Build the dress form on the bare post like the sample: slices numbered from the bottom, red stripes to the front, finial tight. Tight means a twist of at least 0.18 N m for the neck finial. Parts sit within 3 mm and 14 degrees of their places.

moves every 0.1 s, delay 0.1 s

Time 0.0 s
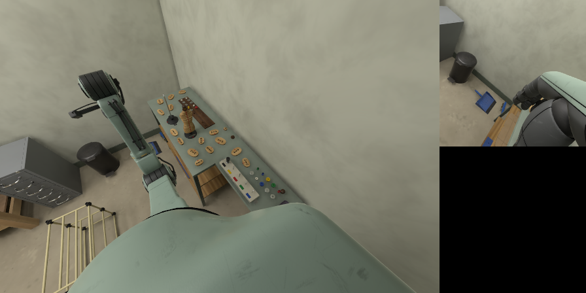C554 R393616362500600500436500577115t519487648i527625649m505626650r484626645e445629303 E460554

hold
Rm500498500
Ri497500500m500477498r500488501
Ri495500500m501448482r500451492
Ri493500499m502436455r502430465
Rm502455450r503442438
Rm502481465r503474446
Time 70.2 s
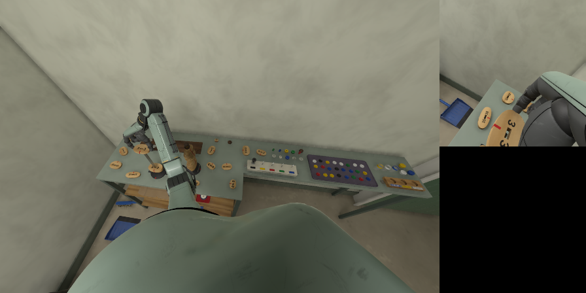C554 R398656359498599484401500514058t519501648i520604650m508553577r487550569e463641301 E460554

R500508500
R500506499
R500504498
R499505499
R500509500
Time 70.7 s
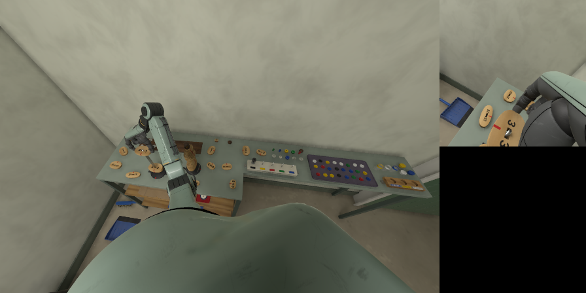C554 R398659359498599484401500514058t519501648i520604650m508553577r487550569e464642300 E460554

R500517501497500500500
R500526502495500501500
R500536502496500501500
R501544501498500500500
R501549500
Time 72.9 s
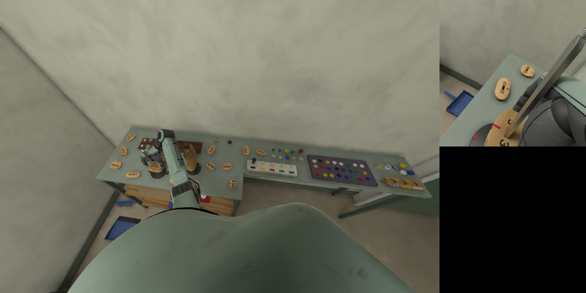C554 R398702359497598478401500514065t520499649i519613651m508553583r487550572e467647295 E460554

Rt499490498i500506499r500499506
Ri500505499r500499505
hold
Rt500499500
R500498501t500506501i500499500
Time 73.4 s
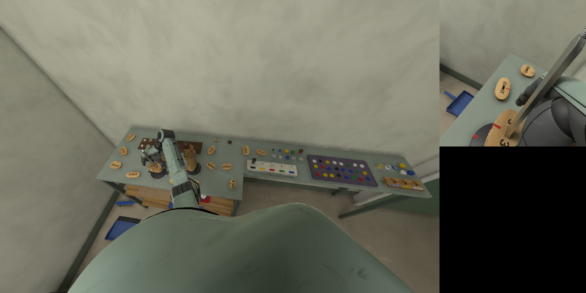C554 R398702359497598478401500514082t519487647i520625648m508552590r487549580e467647295 E460554

R500492503t500510501i499495501
R501485507500501500500t500512501i499493501
R502476511499508500500t500511500i500491501
R504470515499516500500t500511500i500490500
R510470520500523500500t500510500i500490500
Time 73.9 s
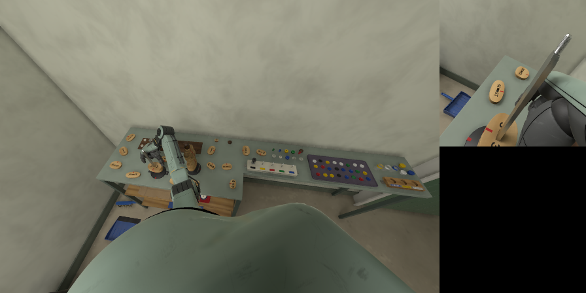C554 R398694363495597478402500522062t519502649i519615650m508552590r487549580e468646296 E460554

R518472525500529500500i500490500
R528477531500531501500t500505498i500494500
R537482536500530501500i500494499
R544488537500528500500t500502500i500497500
R547494536500526500500t500505501i500493501m500500497r500500497
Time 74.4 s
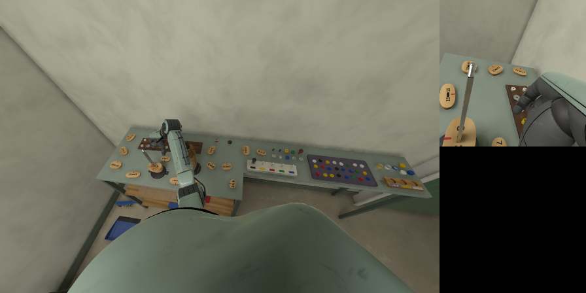C554 R412681380483597483428500569045t520512647i519601649m508552590r487549580e475650294 E460554

R550499533500526500500t500501500i500499500m500501500r500499500
R552501530500527499500t500502501i500496500m500500499r500500499
R554504525500528499500t500504500i501496499m500500496r500500497
R555507522500530499500m500500496
R555509516500531499500t500503500m500500496r500500496
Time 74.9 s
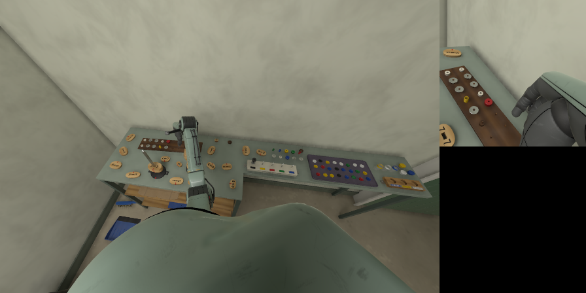C554 R440681397477597493472500596038t520517648i520595649m508552586r487549577e483652292 E460554

R554510510501532499500m500500496r500500497
R553513506501532499500i500499500r500500497
R553515502500532499500m500500496r500501497
R554516499500533499500m500500496r500501497
R555517498500533499500r500501497
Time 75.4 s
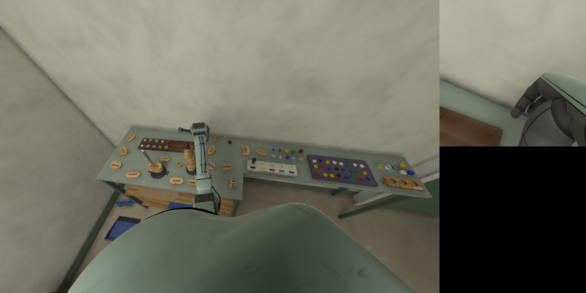C554 R470687402477597508533500595035t520518648i520594649m508553580r487549572e488656285 E460554

R556519496500532499500m500501498r500501498
R556520495500530499500r500501498
R556521495499529499500m500501499r500501499
R556521495499529499500r500501499
R556521494499528498500
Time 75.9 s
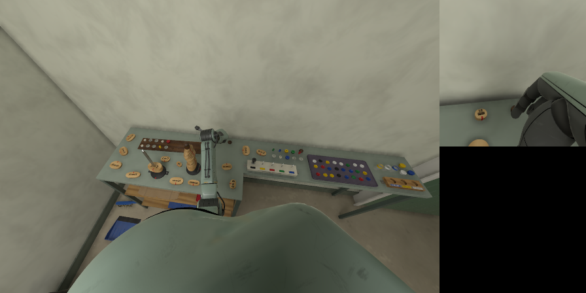C554 R501696401484597520580501561036t520518648i520593649m508554577r487551568e492657284 E460554

R555522494499526499500
R556521494499525499500
R555521494499525499500
R552520495500523499500
R547518496500520499500
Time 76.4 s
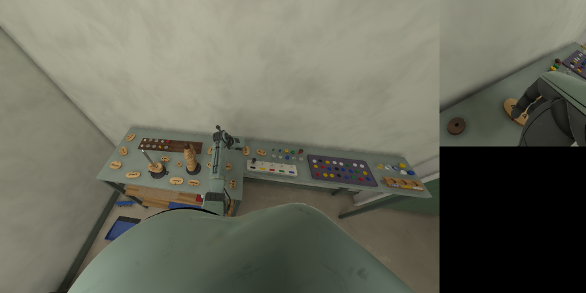C554 R532708399495597524599501516036t520518648i520593649m508554577r487551568e498653291 E460554

R535514496499515499500
R523509497499510499500
R511505498499505499500
hold
hold
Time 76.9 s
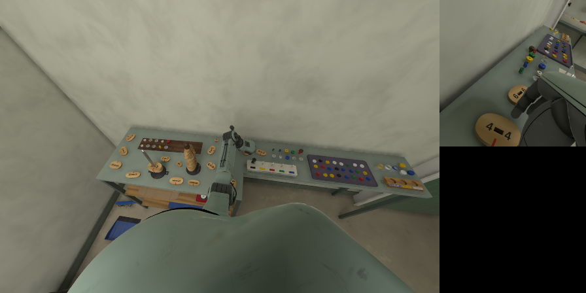C554 R546713397501597524600500496036t520518648i520593649m508554577r487551568e502650296 E460554

hold
R503507505500499500500t500493499i499506497m500499513r500497512
R505514509500498500500t500496494i499504493
R504517506t501498498i500504500
R502515502500499500500t500504500i500497501m499500500r500501500
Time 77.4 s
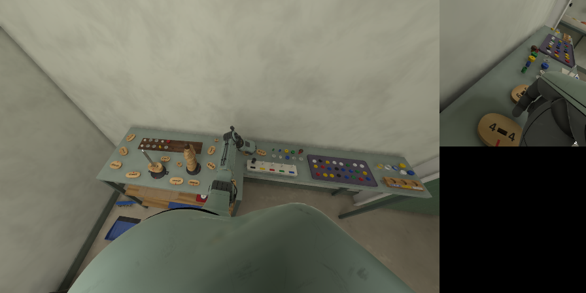C554 R547717400501597524600500497041t520515645i520597644m508552588r487548579e503647299 E460554

R500508499t500498500i500500498m500500501r500500501
Rt501500498i500501499m500500501r500500501
R500506499t500500502i500499500m501500500r500499500
Rt500506500i501493498m500500496r500500496
R500506499t500504500i500494497
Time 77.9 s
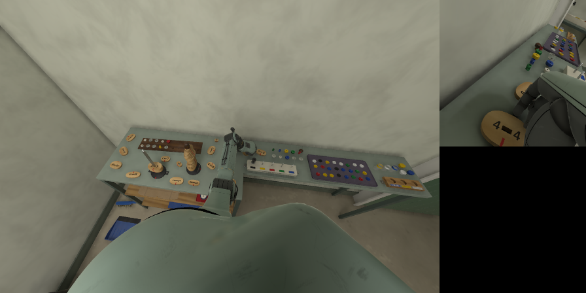C554 R548719400500597524600501498039t519515645i520596646m508553589r487548579e503647300 E460554

R500509499t501506498i501496497m500500496r500500496
R501511500i500498499m500500496r500500497
R501513500m500500496r500500497
R501515500t500504499i500499499m500500496r500501497
R502515499m500500496r500501497
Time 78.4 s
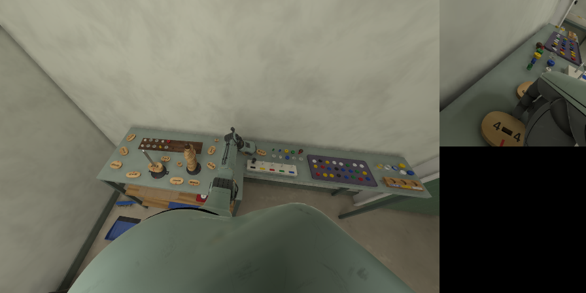C554 R548719401499597525600502498034t520519643i520590642m508553582r487548573e504646301 E460554

R502515499m500500496r500501497
Rt501505500i500499499m500500497r500501497
Rt501505500m500501497r500501497
R501513498t501506500i500499499r500501498
R501512498t501506499i500499498r500502499
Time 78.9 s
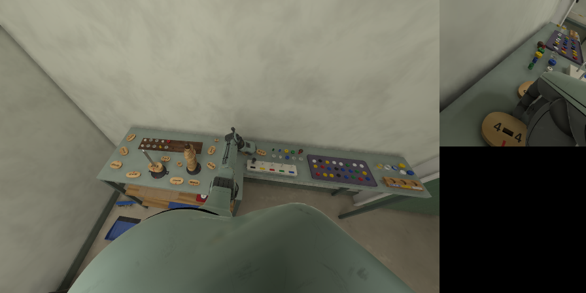C554 R548720402498597525600502499035t519517641i520589641m508554576r487550568e504646302 E460554

R501510498
R501507498
R501504499t501507499i500499498
R501501499
R501499499i500498499
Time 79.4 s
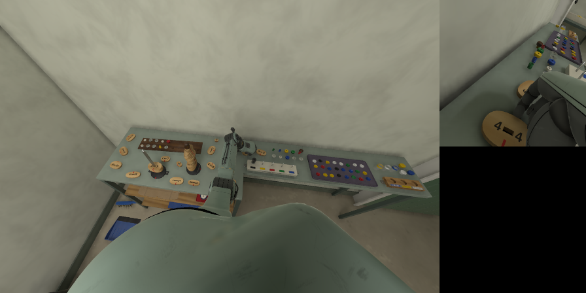C554 R547720400499597524600501498033t520519639i521590638m508554576r487552568e503647300 E460554

R501496499t500504499i501497499
hold
Ri501496498
Rt500503498
hold
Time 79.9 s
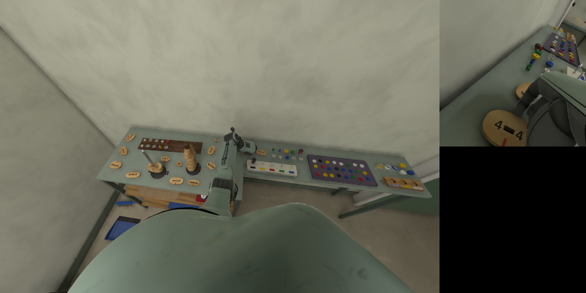C554 R548719400501597524600500498033t520520639i521590637m508554576r487552568e503647300 E460554

R499499500t500504498
R493493500500499500500
R486486499500497500500
R476480499500495500500
R466477498500494500500
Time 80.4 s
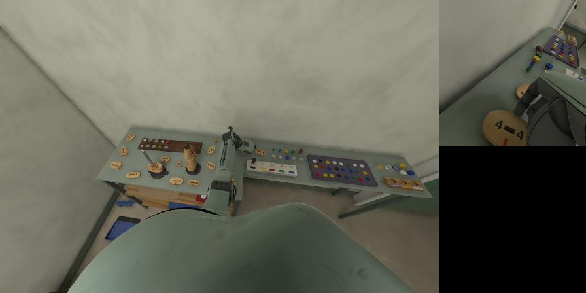C554 R542714400500597524600500502033t519520637i521590637m508554576r487552568e500649296 E460554

R457473498500492500500
R450471497500490500500
R448471497500490500500
R448472497500489501500
R448471497499489501500
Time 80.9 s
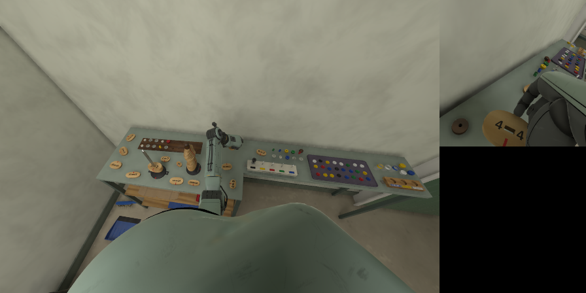C554 R515698398496597524598499520033t519520637i521590637m508554576r487552568e492654289 E460554

R449471497499489500500
R448471497500488500500
R448471496500488501500
R449470495499488501500
R449470494499487501500
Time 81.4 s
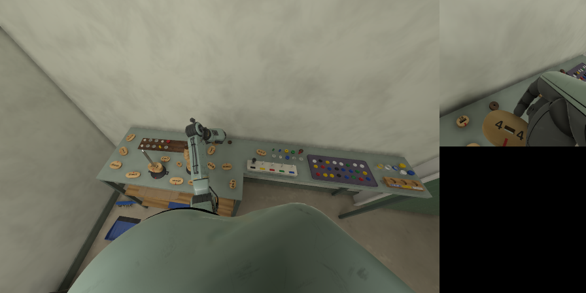C554 R487682395491597522592499540033t519520637i521590637m508554576r487552568e483655287 E460554

R448470493500486501500
R449470492500486500500t502504499i500496498
R450471490499485500500
R450471488499485501500
R450472486500484501500
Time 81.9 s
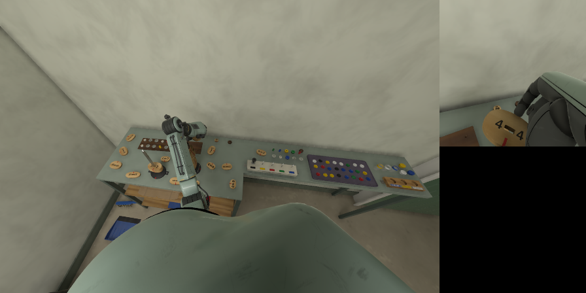C554 R459666389485597519578500563033t521520637i521590636m508554576r487552568e474653287 E460554

R449473485500484501500
R449475482500483500500
R449478480500482500500
R449483477499482501500t500505498i501496498
R449487474499481501500
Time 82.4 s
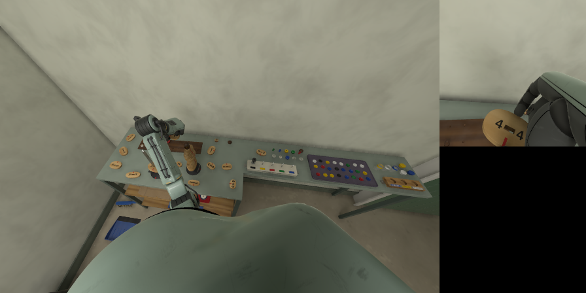C554 R431653379480597513553499585032t521520637i521590635m508554576r487552568e465652285 E460554

R450493472500480501500
R451499470500480501500
R454504470499482500500
R460507472499483500500
R471507478500487501500
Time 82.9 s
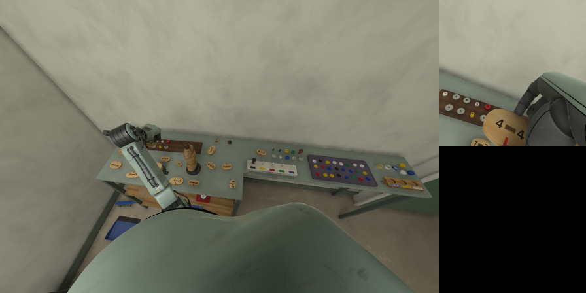C554 R405653362477597505520500598032t520520635i521590635m508554576r487552568e459653279 E460554

R482506486500492501500
R491503494
R498501499499499501500
hold
hold
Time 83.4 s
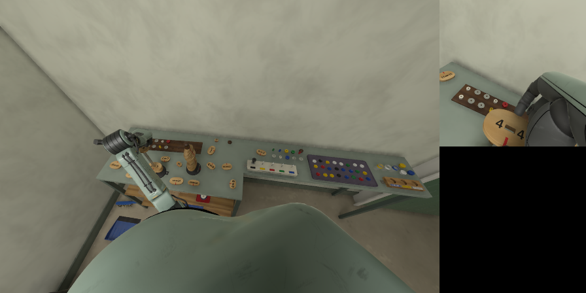C554 R400654358476597503513500599032t520520635i521590635m508554576r487552568e459654276 E460554

hold
hold
R499500502
R497501503500501500500
R498503502
R499504501
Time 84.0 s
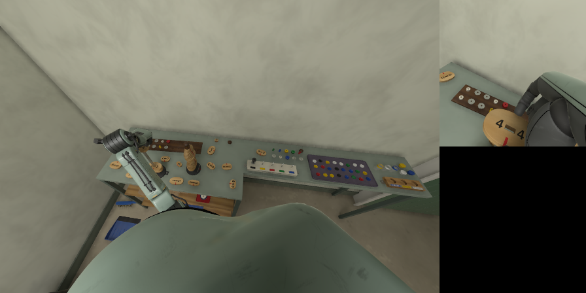C554 R399655359476597503514500599032t520520635i521590635m508554576r487552568e459654277 E460554

R500505500
R500505499
R500504498
R500503498
R500505498
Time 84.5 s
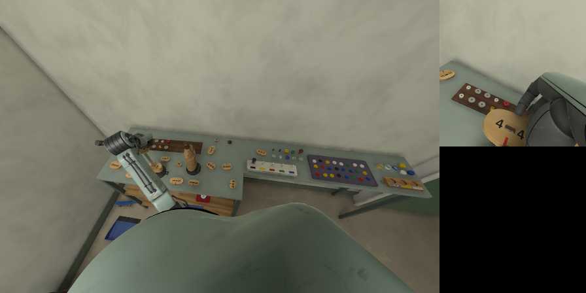C554 R399657358476597503514500599032t520520635i521590635m508554576r487552568e460654276 E460554

R501507499
R502508499
R502508499
R502506502
R501504503
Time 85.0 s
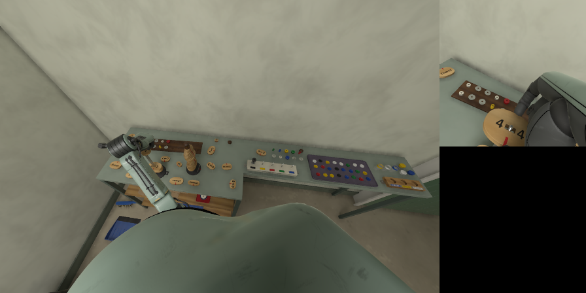C554 R400661358476597503514500599032t520520635i521590635m508554576r487552568e461656274 E460554

R500506502
R500509501
R501518500501501502500
R501526499501500503500
R500536499501500503500
